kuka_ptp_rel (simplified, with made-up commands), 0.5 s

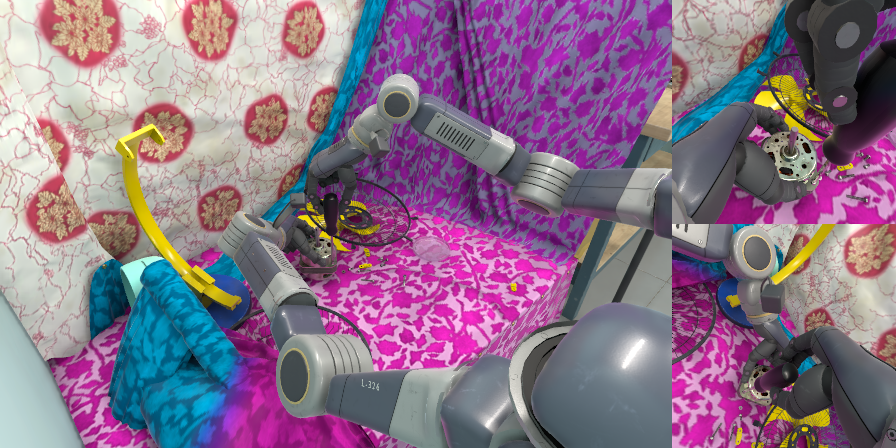R joints 12 72 -47 65 55 -80 -6, 629 -24 189, 0 -1 -100, 73 69 0, 19, tips 15 30 123, 24 66 125, 6 63 124, -10 42 57, -22 41 51. L joints 3 63 -33 28 77 -60 -14, 675 -16 60, -28 -58 -76, -90 43 0, 68, tips 15 -6 125, 24 -88 126, 6 -89 126, -11 -43 56, -22 -42 51. Torso joints 480. Camera 73 441 675, 61 -52 -59, -66 -75 -2

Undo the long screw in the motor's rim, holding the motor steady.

R: PTP_REL {A1 -3.29, A2 5.21, A3 7.54, A4 -22.98, A5 23.22, A6 -12.64, A7 -61.06}
R: GRIP(4.3)
R: SET_thumb({thumb_x -0.2, thumb_y -3.1, thumb_z 1.6})
R: SET_index({index_x -0.3, index_y 0.4, index_z 0.8})
R: SET_middle({middle_x 0.1, middle_y 1.5, middle_z 1.0})
R: SET_ring({ring_x -0.1, ring_y 1.0, ring_z -1.0})
L: PTP_REL {A1 0.02, A2 -0.03, A3 -0.03, A4 0.12, A5 -0.03, A6 -0.01, A7 0.09}
L: GRIP(53.3)
